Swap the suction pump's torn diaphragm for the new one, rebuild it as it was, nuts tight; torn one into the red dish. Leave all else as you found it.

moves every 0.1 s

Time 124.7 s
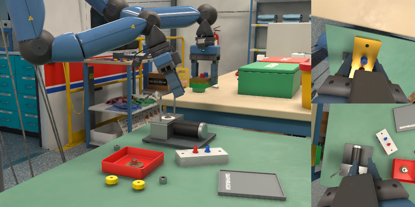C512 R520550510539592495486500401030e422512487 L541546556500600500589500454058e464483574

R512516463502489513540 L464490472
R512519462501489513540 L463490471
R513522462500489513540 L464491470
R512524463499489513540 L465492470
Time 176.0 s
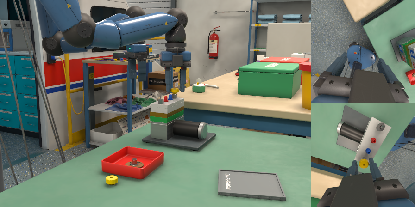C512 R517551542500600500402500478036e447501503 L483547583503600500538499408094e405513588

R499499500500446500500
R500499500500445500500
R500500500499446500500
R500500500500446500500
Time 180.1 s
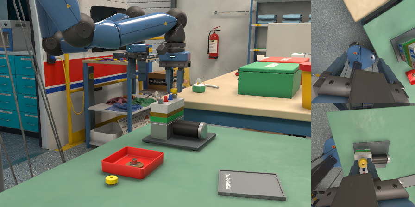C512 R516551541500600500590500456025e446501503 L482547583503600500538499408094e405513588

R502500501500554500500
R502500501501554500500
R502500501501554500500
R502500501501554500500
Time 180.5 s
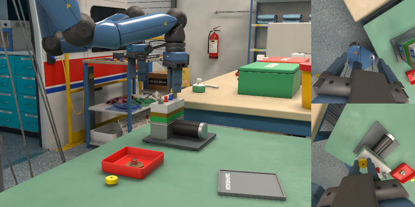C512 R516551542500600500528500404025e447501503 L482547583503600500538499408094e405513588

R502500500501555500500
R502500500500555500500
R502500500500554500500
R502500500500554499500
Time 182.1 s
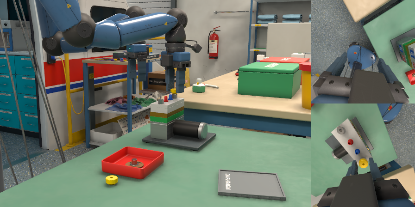C512 R516551542500600501435500576036e447501503 L483547583503600500538499408094e405513588

hold
R500500500
hold
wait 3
R500500500500477500500
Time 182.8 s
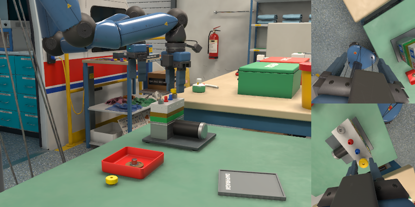C512 R517551542500600501434500575036e447501503 L483547583503600500538499408094e405513588

R500500500499453500500
R500500500500446500500
R499499500500446500500
R499499500500446500500
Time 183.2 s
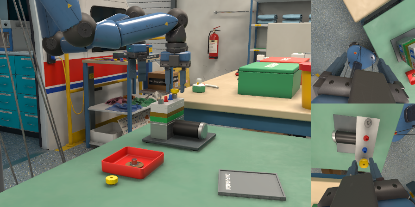C512 R517551542500600500400500509036e447501503 L483547583503600500538499408094e405513588

R500500500500446500500
R500500500500446500500
R500500500500446500500
R500500500500446500500
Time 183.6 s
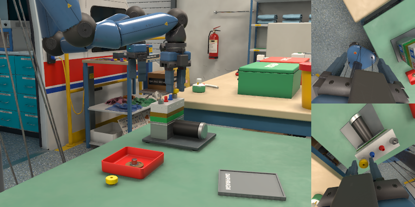C512 R517551542500600500426500432036e447501503 L483547583503600500538499408094e405513588

R500500500500446500500
R500499500500445500500
R500499500500446500500
R500499500500446500500
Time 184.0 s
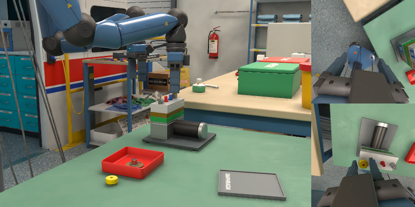C512 R517551542500600500500500400036e447501503 L483547583503600500538499408094e405513588

R500500500500446500500
R500500500500446500500
R499500500500446500500
R499500500500446500500
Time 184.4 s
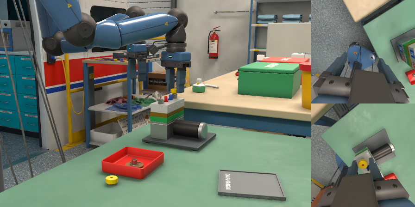C512 R517551542500600500574500433036e447501503 L483547583503600500538499408094e405513588

R500500500500445500500
R500499500500446500500
R500499500500446500500
R500500500500445499500
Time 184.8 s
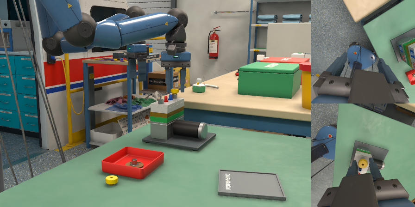C512 R517551542500600500600500510036e447501503 L483547583503600500538499408094e405513588

R500500500500446499500
R499500500500446500500
R500500500500446500500
R500500499500446500500
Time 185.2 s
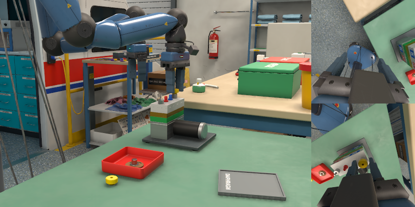C512 R517551542500600500560500580036e447501503 L483547583503600500538499408094e405513588

R500499499500446500500
R500499500500446500500
R500500500500449500480
R499500500500467500500
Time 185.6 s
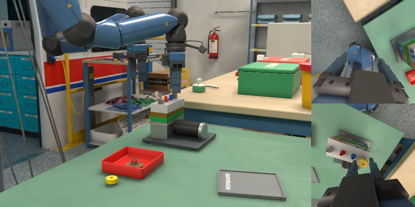C512 R517551541500600500483500599036e447501503 L483547583503600500538499408094e405513588

R500499500500487499500
R500500500500496499500
R500500500500499500500
hold
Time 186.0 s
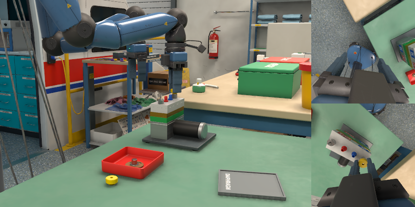C512 R517551542500600500471500596025e447501503 L483547583503600500538499408094e405513588

hold
hold
hold
R500500499500523500500
R500500499500546500500
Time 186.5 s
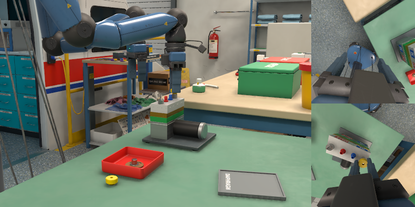C512 R517551542500600500495500600025e447501503 L483547583503600500538499408094e405513588

R500500500500554500500
R500500500500555500500
R500500500500554500500
R500500500500554500500
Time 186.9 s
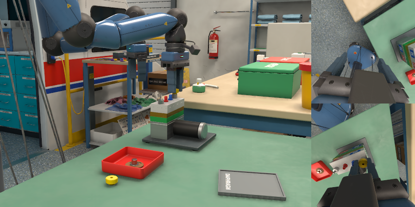C512 R516551541500600500571500571025e447501503 L483547583503600500538499408094e405513588

R500500500500554500500
R500500501501554500500
R501500501501554500500
R501500501501555500500
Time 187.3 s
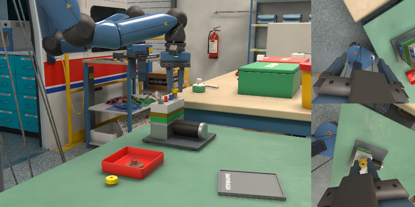C512 R516551541500600500600500496025e447501503 L482547583503600500538499408094e405513588

R501500501500554500500
R501500501500554500500
R502500501501554500500
R502500501501554500500
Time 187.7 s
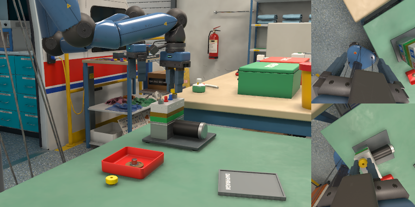C512 R516551541500600500564500423025e447501503 L482547583503600500538499408094e405513588

R502500501501555500500
R502500501500555500500
R502500500500554500500
R502500500500554499500
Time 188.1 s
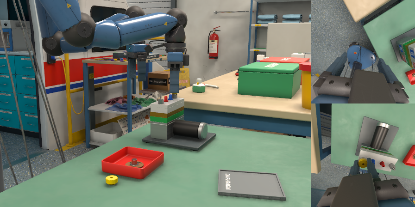C512 R516551542499600500487500401025e447501503 L482547583503600500538499408094e405513588

R503500500500554499500
R503500500500554499500
R502500499500554499500
R502500499500555499500
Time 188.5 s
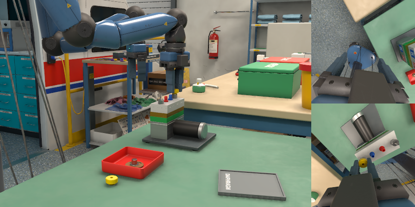C512 R516551542500600500418500443025e447501503 L482547583503600500538499408094e405513588

R502500499500555500500
R502500499500554500500
R502500499500554499500
R501500499500554500500
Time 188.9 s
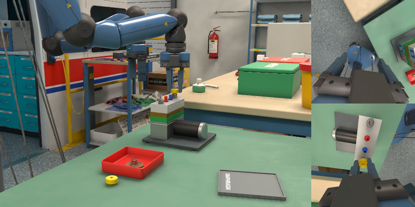C512 R516552542500600501403500523025e447501503 L482547583503600500538499408094e405513588

R501500498500554500500
R501500498500551500510
R501500499500533500500
R500500499500514500500
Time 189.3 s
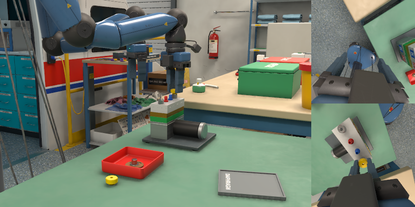C512 R516552542500600501433500574025e447501503 L483547583503600500538499408094e405513588

hold
hold
hold
hold
hold
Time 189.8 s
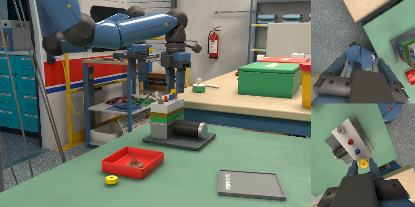C512 R517552542500600501434500575035e447501503 L483547583503600500538499408094e405513588

hold
hold
R500500500500478500500
R500500500499457500500
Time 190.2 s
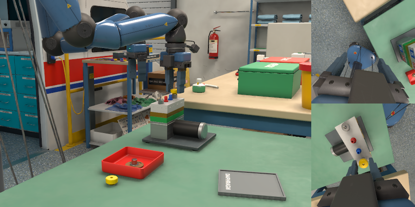C512 R516552542500600500418500558035e447501503 L483547583503600500538499408094e405513588

R500499500500450500500
R500499500500449500500
R500500500500449500500
R500500500500450500500
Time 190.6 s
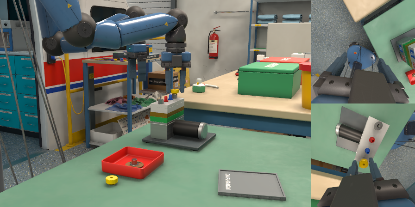C512 R517552542500600500401500484035e447501503 L483547583503600500538499408094e405513588

R500500500500449500500
R500500500500449500500
R500499500500449500500
R500499500500450500500
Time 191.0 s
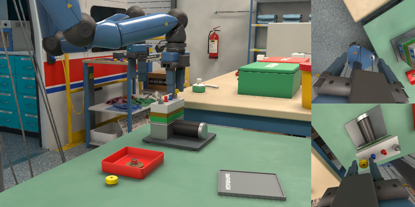C512 R517552542500600500441500419035e447501503 L483547583503600500538499408094e405513588

R500500500500449500500
R499500500500449500500
R499500500500449500500
R500500500500449500500
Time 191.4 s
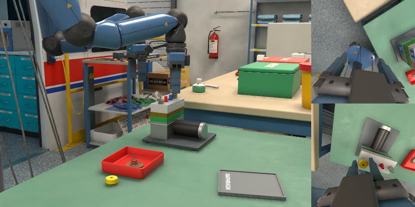C512 R516552542500600500515500401035e447501503 L483547583503600500538499408094e405513588

R500500500500449500500
R500499500500449500500
R500499500500449500500
R500499500500450500500
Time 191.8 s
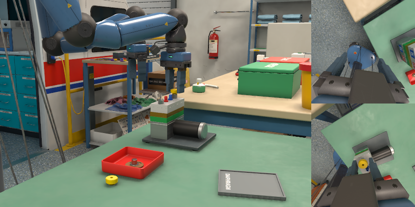C512 R517552542500600500580500440035e447501503 L483547583503600500538499408094e405513588

R500500499500450500500
R500500500500449500500
R499500500500449500500
R500500500500449499500
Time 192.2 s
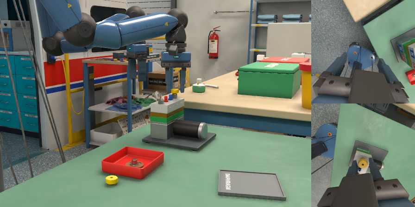C512 R516552542500600500599500513035e447501503 L483547583503600500538499408094e405513588

R500500500500449499500
R500499500500449500500
R499499500500449500500
R500500500500453500480
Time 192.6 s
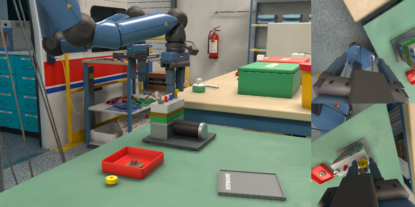C512 R516552542500600500561500579035e447501503 L483547583503600500538499408094e405513588

R500500500500469500500
R500500500500487500500
hold
hold
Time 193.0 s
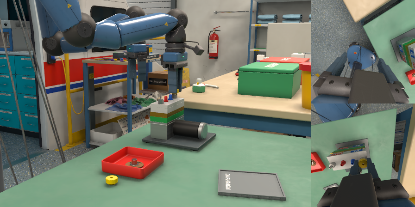C512 R516552541500600500545500590025e447501503 L483547583503600500538499408094e405513588

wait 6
R500499501
hold
hold
R500499501500522500500
R500499501500544500500
